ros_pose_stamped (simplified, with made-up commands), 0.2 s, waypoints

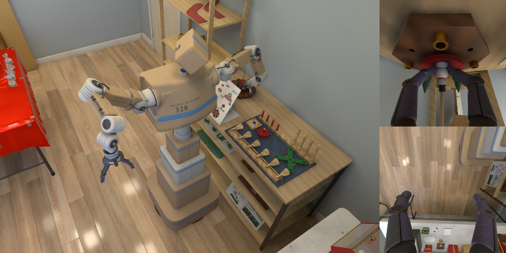R 288 -521 345, 0 0 -100, 0 100 0, 126, tips 0 -74 146, 0 74 147. L -178 678 71, -63 23 -74, -32 -95 -1, 16, tips 0 15 145, 0 -18 146. Base. Camera 1075 -633 1417, -59 38 -72, 52 85 2
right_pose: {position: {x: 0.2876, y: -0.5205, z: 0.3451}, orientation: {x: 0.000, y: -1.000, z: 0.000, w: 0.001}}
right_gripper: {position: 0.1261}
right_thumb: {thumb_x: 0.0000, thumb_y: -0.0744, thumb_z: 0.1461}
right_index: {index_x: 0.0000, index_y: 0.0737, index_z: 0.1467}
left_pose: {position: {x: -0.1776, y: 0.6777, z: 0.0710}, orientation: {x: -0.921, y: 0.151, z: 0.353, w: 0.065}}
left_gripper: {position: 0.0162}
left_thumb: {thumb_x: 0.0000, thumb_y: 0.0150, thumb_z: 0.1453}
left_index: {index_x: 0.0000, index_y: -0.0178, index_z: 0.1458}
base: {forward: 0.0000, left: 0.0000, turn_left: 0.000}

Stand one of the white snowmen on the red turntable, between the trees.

left_pose: {position: {x: -0.1780, y: 0.6779, z: 0.0703}, orientation: {x: -0.921, y: 0.151, z: 0.352, w: 0.065}}
left_gripper: {position: 0.0180}
left_thumb: {thumb_x: 0.0000, thumb_y: 0.0170, thumb_z: 0.1453}
left_index: {index_x: 0.0000, index_y: -0.0198, index_z: 0.1458}
